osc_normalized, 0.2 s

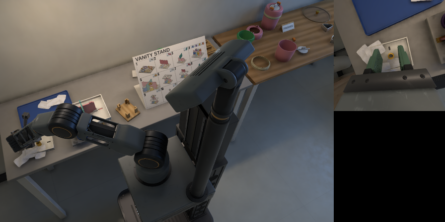R 498 -423 91, -13 -62 -77, -98 19 1, 40. Base. Camera 222 446 1219, -26 -53 -81, -90 43 1

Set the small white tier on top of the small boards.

[0.009, -0.001, -0.099, 0.000, 0.000, 0.000, 0.14, 0.000, 0.000, 0.000]
